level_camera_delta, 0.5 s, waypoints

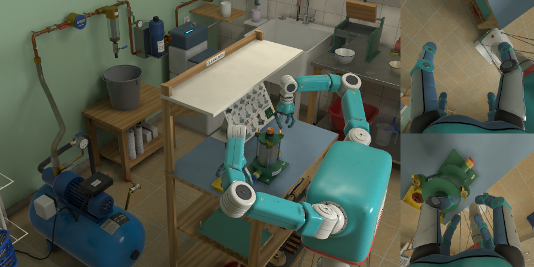R 405 1222 1951, 0 100 -1, 80 0 -60, 44, tips 0 -29 123, 28 0 123, 0 28 123, -28 0 123. L 133 1174 1462, 0 100 0, 47 0 88, 126, tips 0 73 123, 73 0 123, 0 -73 123, -73 0 123. Base. Camera 1486, 0 55 84, 100 0 0

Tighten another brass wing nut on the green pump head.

R581471444501521501546t500477500i524500500m500524500r476500500 L500500500500500500500 B500500500
